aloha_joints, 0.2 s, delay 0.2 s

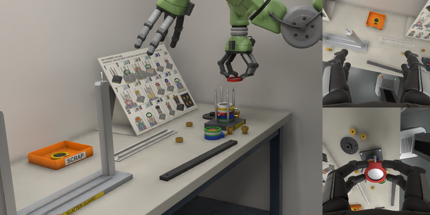R joints 1 -17 59 67 131 138 -43, 476 -187 166, 1 6 -100, -99 17 0, 26, tips 18 -23 130, 18 19 129, -18 30 131, -18 -33 133. L joints 21 -35 80 90 134 136 -149, 469 321 348, 47 8 -88, 17 -98 0, 126, tips 18 74 147, 18 -74 147, -18 -74 147, -18 74 147. Torso joints 847. Base. Camera -234 1352 478, 55 -80 -23, -83 -55 -5
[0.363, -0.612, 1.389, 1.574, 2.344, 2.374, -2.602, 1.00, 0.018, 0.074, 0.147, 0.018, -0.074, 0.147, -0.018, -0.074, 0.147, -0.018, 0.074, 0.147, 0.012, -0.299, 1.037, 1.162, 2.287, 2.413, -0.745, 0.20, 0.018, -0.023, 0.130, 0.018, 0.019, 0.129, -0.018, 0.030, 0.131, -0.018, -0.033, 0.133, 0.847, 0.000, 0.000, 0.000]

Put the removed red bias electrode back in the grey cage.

[0.365, -0.617, 1.390, 1.580, 2.345, 2.376, -2.604, 1.00, 0.018, 0.074, 0.147, 0.018, -0.074, 0.147, -0.018, -0.074, 0.147, -0.018, 0.074, 0.147, -0.057, -0.144, 0.937, 1.052, 2.354, 2.327, -0.772, 0.08, 0.018, -0.019, 0.128, 0.018, 0.014, 0.127, -0.018, 0.020, 0.127, -0.018, -0.022, 0.130, 0.848, 0.000, 0.000, 0.000]
